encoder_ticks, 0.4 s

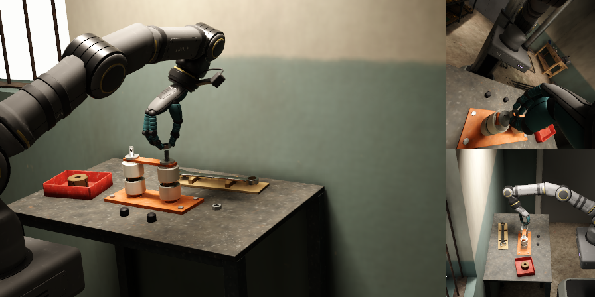R joints 22 58 31 44 -4 113 -142, 504 -43 934, 0 0 -100, -81 59 0, 12, tips 12 27 104, 20 52 105, 6 52 105. Torso joints 492. Base. Camera -609 -860 1319, 82 50 -28, 51 -86 -6
2302,2704,2398,2549,2002,3334,432,12,12,27,104,20,52,105,6,52,105,492,0,0,2048

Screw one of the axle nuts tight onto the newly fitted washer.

2301,2707,2396,2553,2001,3327,429,0,13,33,102,19,47,103,5,50,104,492,0,0,2048
